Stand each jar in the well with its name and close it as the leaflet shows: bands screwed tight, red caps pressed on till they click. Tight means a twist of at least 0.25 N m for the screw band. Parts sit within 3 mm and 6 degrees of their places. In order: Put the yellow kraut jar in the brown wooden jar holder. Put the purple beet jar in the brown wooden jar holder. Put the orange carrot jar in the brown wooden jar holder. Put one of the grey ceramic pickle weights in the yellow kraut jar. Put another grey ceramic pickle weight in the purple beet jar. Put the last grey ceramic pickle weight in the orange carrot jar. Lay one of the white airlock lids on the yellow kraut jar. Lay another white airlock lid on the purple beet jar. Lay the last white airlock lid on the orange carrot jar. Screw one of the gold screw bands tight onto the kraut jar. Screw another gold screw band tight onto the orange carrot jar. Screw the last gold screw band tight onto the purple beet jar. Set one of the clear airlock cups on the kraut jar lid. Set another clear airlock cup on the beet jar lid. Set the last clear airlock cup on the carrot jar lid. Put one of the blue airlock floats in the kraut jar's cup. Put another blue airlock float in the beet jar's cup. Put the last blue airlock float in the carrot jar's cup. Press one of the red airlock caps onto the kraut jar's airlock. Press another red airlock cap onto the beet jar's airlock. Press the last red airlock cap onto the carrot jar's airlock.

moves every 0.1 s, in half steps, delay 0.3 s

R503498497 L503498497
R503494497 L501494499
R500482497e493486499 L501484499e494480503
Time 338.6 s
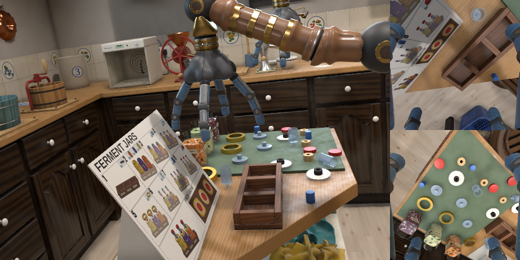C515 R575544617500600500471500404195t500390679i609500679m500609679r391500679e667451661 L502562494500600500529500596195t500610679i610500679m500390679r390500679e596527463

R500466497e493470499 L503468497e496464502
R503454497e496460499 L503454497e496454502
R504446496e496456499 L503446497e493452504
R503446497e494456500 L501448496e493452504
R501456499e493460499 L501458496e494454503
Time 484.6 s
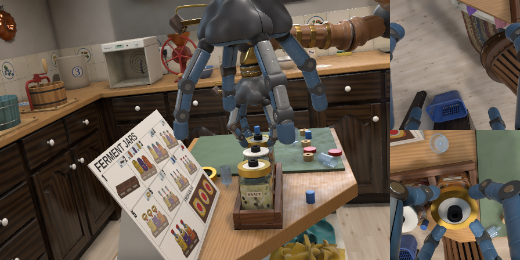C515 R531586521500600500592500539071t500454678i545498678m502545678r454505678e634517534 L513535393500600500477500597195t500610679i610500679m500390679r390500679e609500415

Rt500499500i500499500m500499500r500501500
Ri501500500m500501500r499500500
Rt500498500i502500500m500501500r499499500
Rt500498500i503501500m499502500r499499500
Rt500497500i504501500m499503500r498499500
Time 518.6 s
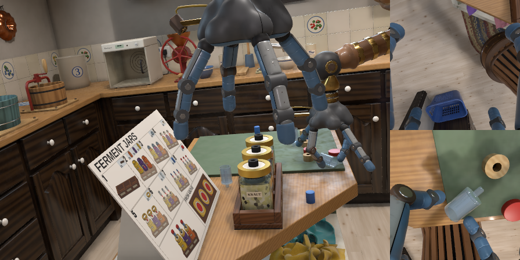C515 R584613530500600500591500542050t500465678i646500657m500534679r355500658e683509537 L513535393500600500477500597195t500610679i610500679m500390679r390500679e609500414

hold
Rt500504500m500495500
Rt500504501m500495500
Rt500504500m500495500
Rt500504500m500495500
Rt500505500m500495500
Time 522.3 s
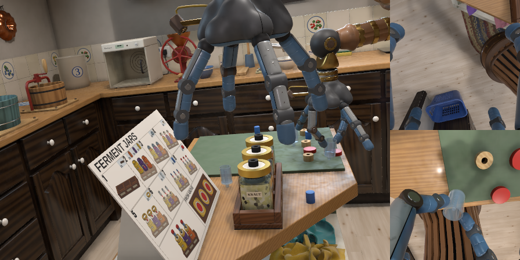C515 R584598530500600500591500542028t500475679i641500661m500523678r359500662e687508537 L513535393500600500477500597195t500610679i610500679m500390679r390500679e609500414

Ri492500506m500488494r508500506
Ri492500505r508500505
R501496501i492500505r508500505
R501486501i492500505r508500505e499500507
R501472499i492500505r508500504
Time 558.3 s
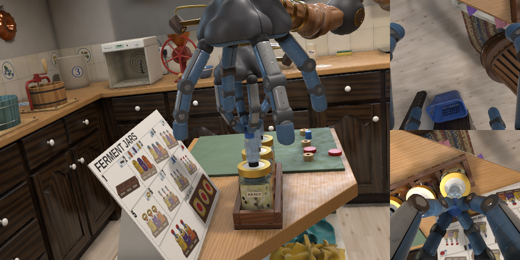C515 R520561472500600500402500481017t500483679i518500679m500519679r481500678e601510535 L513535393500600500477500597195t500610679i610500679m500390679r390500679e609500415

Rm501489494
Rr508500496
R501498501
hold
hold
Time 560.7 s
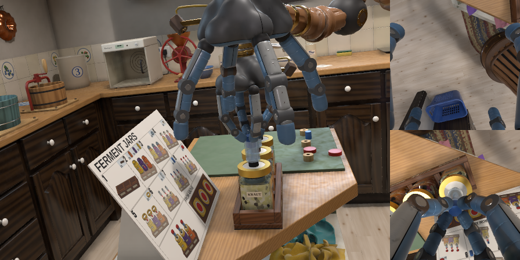C515 R520566473500600500402501481018t500482679i519500679m500520680r480500679e602510535 L513535393500600500477500597195t500610679i610500679m500390679r390500679e609500414

hold
Rt500503499i496500498m501495498r503500499
Rt500501499i499500499m500498499r501500499
Rt500499500i501500500m500501500r499500500
Rt500499500i501500500m500501500r499500500
Rt500498500i502500500m500502500r498500500
Rt500498500i502500500m500503500r497500500
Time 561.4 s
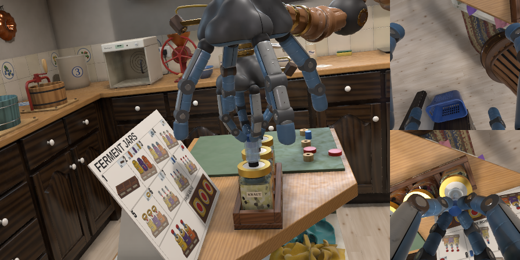C515 R520566473500600500402501481019t500482680i519500679m500520680r480500679e603510535 L513535393500600500477500597195t500610679i610500679m500390679r390500679e609500414

Rt500494500i505500500m500506500r494500500
Rt500490499i510500499m500510499r489500500
Rt500489499i511500499m500510499r489500500
Rm500507499r494500500
hold
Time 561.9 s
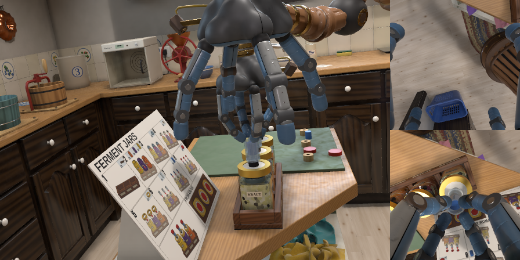C515 R520566473500600500402501481025t500478680i522500680m500523680r477500679e603510535 L513535393500600500477500597195t500610679i610500679m500390679r390500679e609500414

hold
R504496501
R504486504
R509474511500498500500m500499500
R525472537500494500500
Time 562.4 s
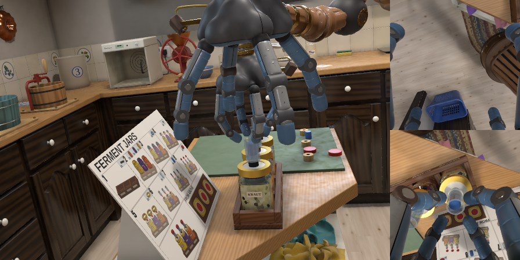C515 R520566473500600500402501481046t500468679i532500679m500533679r468500679e603510535 L513535393500600500477500597195t500610679i610500679m500390679r390500679e609500414

R543478568500490500500
R556486590500488500500
R563496600500488500500
R564504601501488499500
R563510600503486500500
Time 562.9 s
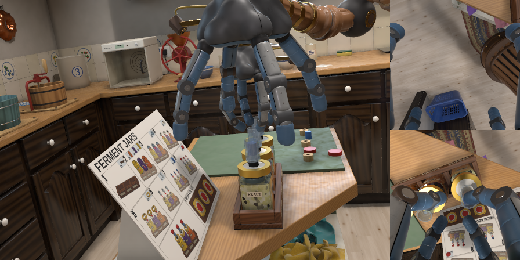C515 R525561481500600500403500477045t500467679i533500679m500532679r468500679e612513536 L513536393500600500477500597195t500610679i610500679m500390679r390500679e609500415

R560516600503486500500
R559520601504488498500
R559524604504488498500
R559526604504488498500
R556530601503488500500
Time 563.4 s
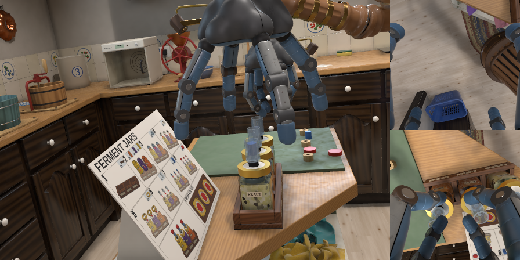C515 R542562508500600498407499464045t500467679i533500679m500532679r468500679e642517527 L513535393500600500477500597195t500610679i610500679m500390679r390500679e609500414

R555534603503488500500e539492476
R553536604503490500500e529494481
R550538601503490500500e521496489
R550540601503490500500e514496494
R550542601503490500500e510498504
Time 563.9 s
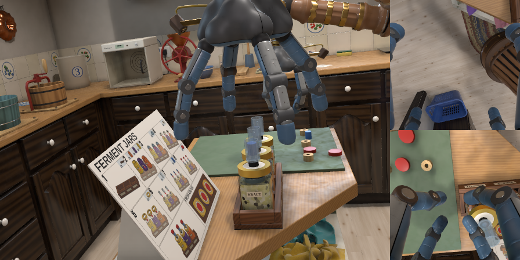C515 R557570536500600498411499453045t500467679i533500679m500532679r468500679e659515518 L513535393500600500477500597195t500610679i610500679m500390679r390500679e609500414

R549544600503490500500e514502526
R547544599503490500500e510502531
R546544600503490500500
R546546597503490500500
R545550596501492501500
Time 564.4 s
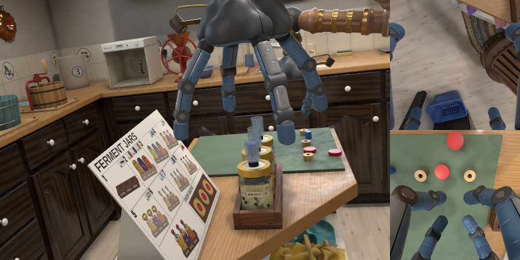C515 R570581564500600499417499445045t500467679i533500679m500532679r468500679e664514519 L513535393500600500477500597195t500610679i610500679m500390679r390500679e609500414

R543550595501492501500
R540550586503492500500
R535548574503494500500
R526538549503496500500
R512526525
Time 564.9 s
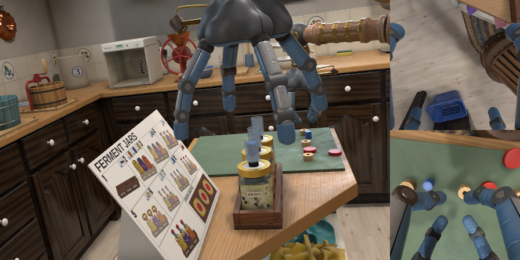C515 R582595591500600499422499437045t500467679i533500679m500532679r468500679e661515524 L513535393500600500477500597195t500610679i610500679m500390679r390500679e609500414

R506514508
hold
hold
hold
hold
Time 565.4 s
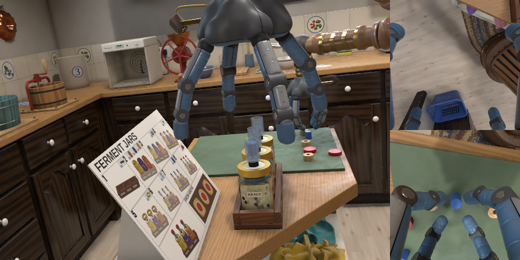C515 R588605604500600499424500435045t500467679i533500679m500532679r468500679e657516528 L513535394500600500477500597195t500610679i610500679m500390679r390500679e609500414

hold
hold
R501498499
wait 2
R503512497499498501500t500505500i496500500m500495500r504500500
R503526494
R503526497i496500500m500494500r505500500
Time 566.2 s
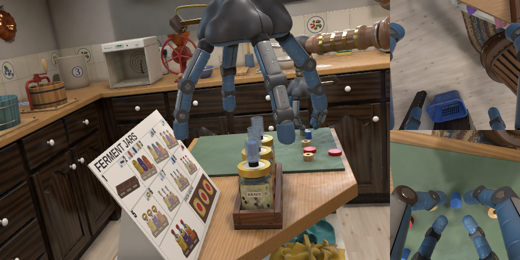C515 R587605603500600500424500435045t500467679i533500679m500532679r468500679e657516528 L513535393500600500477500597195t500610679i610500679m500390679r390500679e609500414

R501518499t500505500i495500500m500494499r505500500
R501508499m500494499r505500500
Rt500505500i495500500m500494500r505500500
Rt500505500i495500500r505500500
Rt500505500i495500500m500496500r505500500
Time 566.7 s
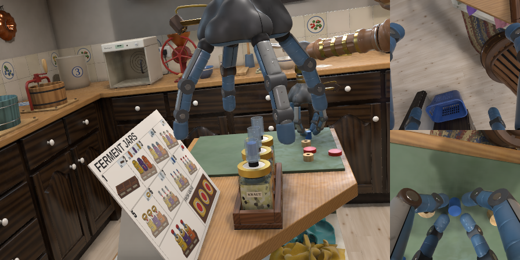C515 R587611603500600499425499434032t500474679i528500679m500525679r473500679e656516528 L513535394500600500477500597195t500610679i610500679m500390679r390500679e609500414

Rt500505500i495500500m500495500r505500500
Rt500505500i495500500m500494500r505500500
Rt500500499i495500500m500499500r501500500
Rt500499499i495500500
R501486499t500504498i497500498m499493497r505500498
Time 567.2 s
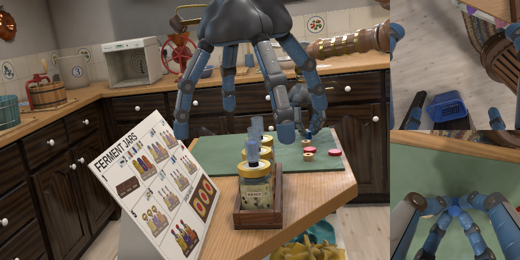C515 R587610603500600499425499434020t500480679i521500679m501520680r480500679e656516528 L513535393500600500477500597195t500610679i610500679m500390679r390500679e609500414

R500468494t500508497i493500496m499489495r510500495
R488452472t500511496i490500494m500485493r515500493
R475442444i489500493m500485492r515500492
R465436423i489500494e516496480
R457436411r513499493
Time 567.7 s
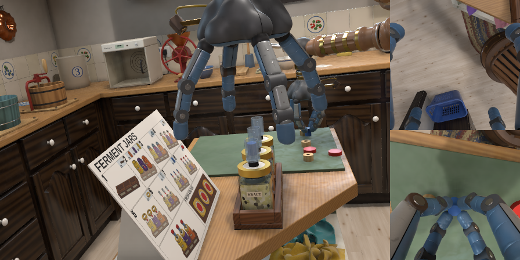C515 R587606602499600500425499434018t500481679i518500679m500518680r480500680e657516527 L513535394500600500477500597195t500610679i610500679m500390679r390500679e609500414

R454438405m498486492
R451440403
R453442401499498499500
R453444401
R450446401
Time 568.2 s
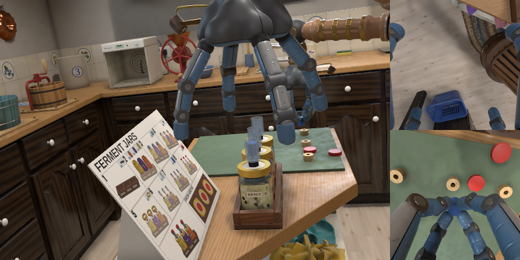C515 R575589579499600500425500434017t500481679i518500678m501518679r481500679e663515522 L513535393500600500477500597195t500610679i610500679m500390679r390500679e609500414

R450448401
R448448400
R448450400
R445454400
R445458400
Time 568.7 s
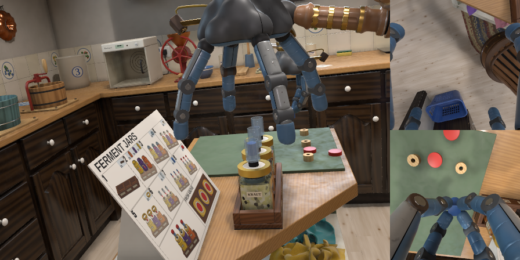C515 R561574552500600501425500434017t500481679i518500678m500518679r481500679e662515523 L513535393500600500477500597195t500610679i610500679m500390679r390500679e609500414

R443462400
R440466400
R434472400
R431480403
R432490409
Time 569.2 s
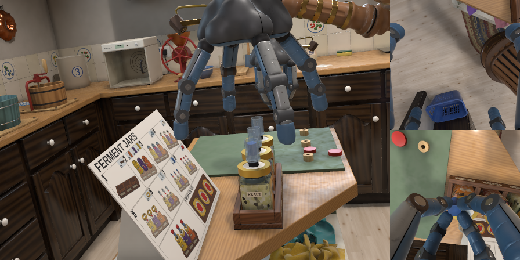C515 R545562524500600501425501434017t500481680i518500678m500518679r481500679e649517528 L513535393500600500477500597195t500610679i610500679m500390679r390500679e609500414

R435498420
R454506444t500510495i490500495m499487494r514499493
R476510470
R491508489
hold
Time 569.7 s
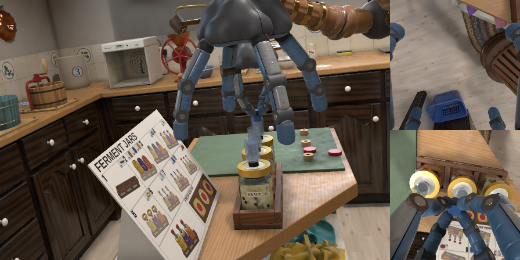C515 R527559500501600501425501434017t500481680i518500678m500518679r481500679e624516533 L513535393500600500477500597195t500610679i610500679m500390679r390500679e609500414

hold
hold
R501506499500502503500i492499495m498487493r513500493
R503512497t499508496i494499497m498489495r511500494
R503516497t499507496i495499497m498491495r510500495
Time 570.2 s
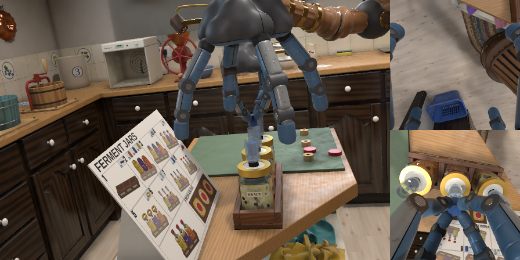C515 R525560497500600500425500433017t500481679i518500678m500518680r481500679e620515534 L513535393500600500477500597195t500610679i610500679m500390679r390500679e609500415

R503518500i496500498m499492496r509499495
R503518500t499506497r508499496
R503512500i497500498m499492496
R503506500m499493496r507499496
Ri497499499m499493497
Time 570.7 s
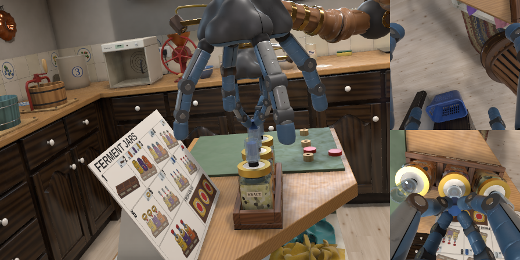C515 R525565497499600500425499434018t500481679i519500678m500519680r481500679e621516533 L513535393500600500477500597195t500610679i610500679m500390679r390500679e609500414

hold
Rt500505497r507500497
Rt500504498i497500499m499495498r505500498
R501498501t500501499i499500499m500498499r502500499
Rt500499500i501500500m500501500r500499500
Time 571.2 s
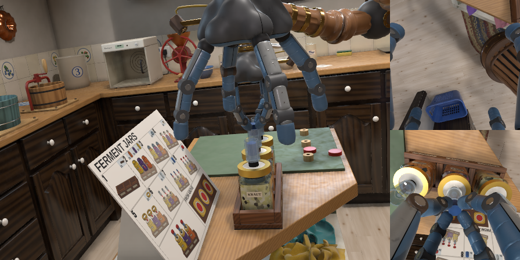C515 R525566496499600500425499434018t500481679i520500679m501519680r481500679e622516533 L513535393500600500477500597195t500610679i610500679m500390679r390500679e609500414

Rt500499500i502500500m500501500r499500500
Rt500498500i502500500m500502500r498500500
Rt500498500i503500500m500503500r497500500
Rt500494500i506500500m500507499r494500499
R503498500t500490500i511500500m499511499r490500500
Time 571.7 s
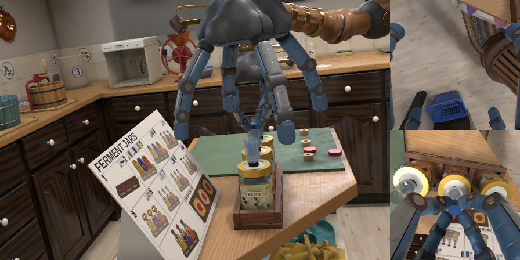C515 R525566497499600500425499434021t500480680i521500679m501520681r480500680e622516533 L513535393500600500477500597195t500610679i610500679m500390679r390500679e609500414

Rt500490500m499510499r490500500
hold
hold
hold
R503496500
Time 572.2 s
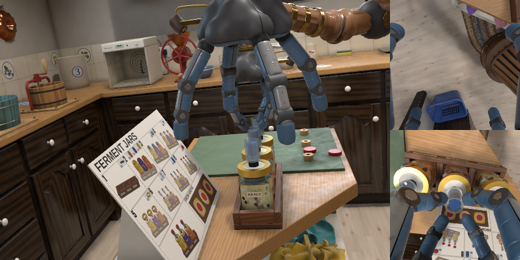C515 R525566497499600500425499434042t500469679i531500679m500530679r470500679e622516533 L513535393500600500477500597195t500610679i610500679m500390679r390500679e609500414

R503486503
R503476514
R510472545500502500500
R517476579500504500500
R519486600500506500500
R522496611501506499500
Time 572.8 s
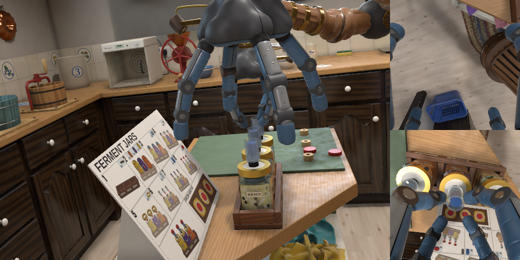C515 R525563498499600500425499434045t500467679i532500679m500532679r468500679e622516533 L513535393500600500477500597195t500610679i610500679m500390679r390500679e609500414

R521504615501506499500
R518510615501508499500
R518518613501508499500
R518522613501508501500
R520526611503508500500
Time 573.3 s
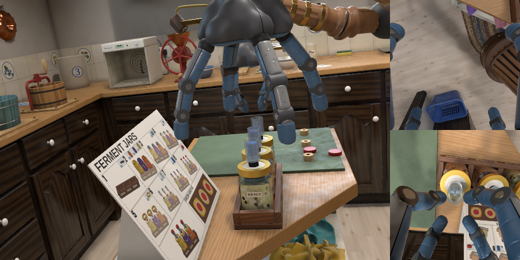C515 R530561525499600499422499438045t500467679i532500679m500532679r467500679e631517534 L513535393500600500477500597195t500610679i610500679m500390679r390500679e609500414

R520528611503508500500
R517532611503508500500
R517534608500508500500
R517536608500508500500
R517538608503508500500
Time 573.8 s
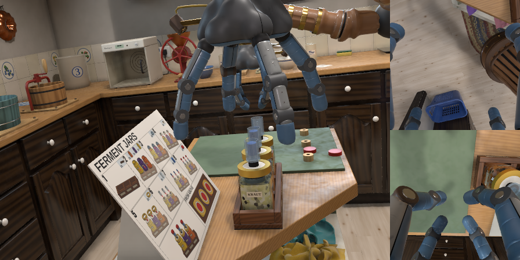C515 R534567556499600500417499444045t500467679i532500679m500532679r467500679e635517535 L513535393500600500477500597195t500610679i610500679m500390679r390500679e609500414

R517538608503508500500
R515538607503508500500
R517540606501510501500
R517540606501510501500
R517540606503508500500e471492546
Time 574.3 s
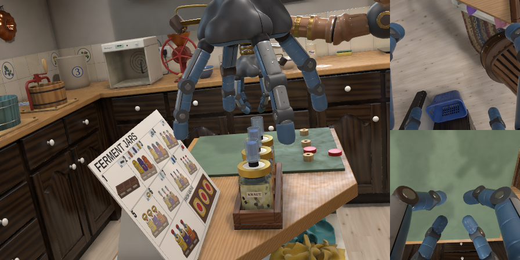C515 R538578587500600499413499450045t500467679i532500679m500532679r467500679e631517540 L513535394500600500477500597195t500610679i610500679m500390679r390500679e609500414

R515542604503508500500
R517548614503508500500
R515546607501508501500
R513544594504508501500
R511542582504508501500
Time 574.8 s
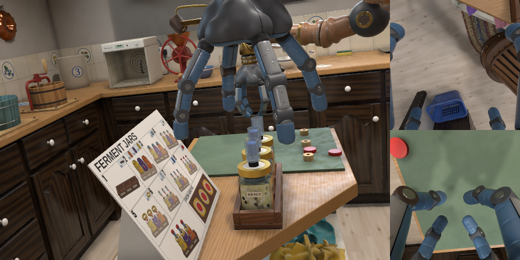C515 R542590616500600499409500458045t500467679i533500679m500532679r467500679e623515551 L513535394500600500477500597195t500610679i610500679m500390679r390500679e609500414

R509534552
R505524524
R503510506
R500500500
hold
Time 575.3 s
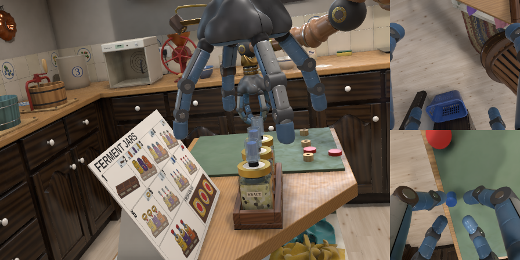C515 R546603641500600499407500463045t500467679i533500679m500532679r467500679e614510566 L513535394500600500477500597195t500610679i610500679m500390679r390500679e609500414

hold
R504512498t500504500i497500500m500496500r504500500
R506524497t500507500i495500500m500494500r506500500
R503524497i495500500
R501516499t500507499i494500499m500494499r506500499
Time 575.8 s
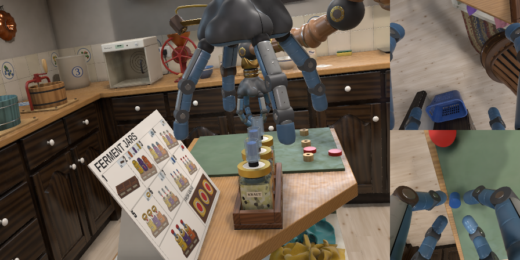C515 R546605642500600500407500463045t500467679i533500679m500532679r467500679e614509567 L513535393500600500477500597195t500610679i610500679m500390679r390500679e609500414

Rt500507499i494500499m500494499r506500499
Ri495500500m500494500r506500500
R503498497t500505500i496500500r505500500
Rt500504500i496500500m500495500r505500500
Rt500505500i495500500m500494500r506500500
